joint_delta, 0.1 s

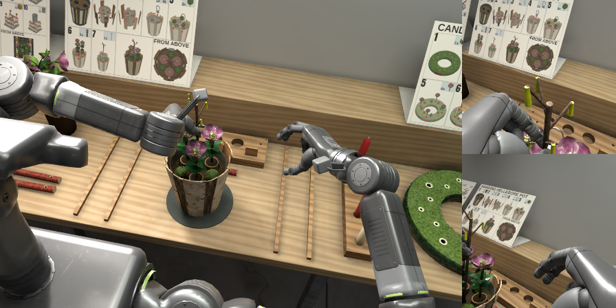R joints 121 96 -103 111 125 -46 -4, 417 -345 1177, 22 58 -79, 88 23 41, 66, tips 15 6 124, 24 87 125, 7 87 125, -10 40 66, -21 39 60. L joints 112 0 -95 100 58 -95 155, 475 -120 1148, 45 -44 -78, -72 -69 -3, 0, tips 17 -38 124, 17 -54 125, 6 -45 63, -10 -43 56, -22 -42 51. Torso joints 326. Base. Camera -194 -288 1796, 68 8 -73, 17 -98 6

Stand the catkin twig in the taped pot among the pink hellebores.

R500500500500500500500499t500500500i500499500m500500500r500500500l500500499 L499497499500500498502500t499491497i502510496m500501500r500500500l501501501 B500500500
